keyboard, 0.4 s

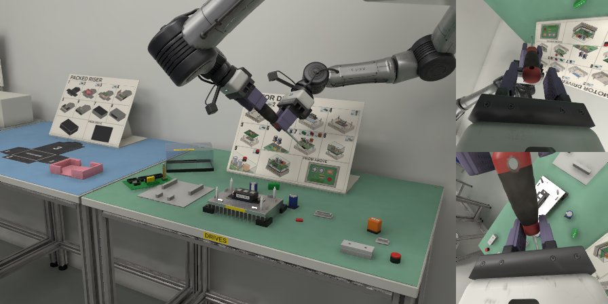R 148 267 1208, -59 69 -41, -35 23 91, 27. L 77 206 1194, 74 66 14, -37 23 90, 48. Base. Camera 1349, 0 28 96, 100 -1 0

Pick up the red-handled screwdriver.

R> x9 L> d16 f9 w2 e1 j1
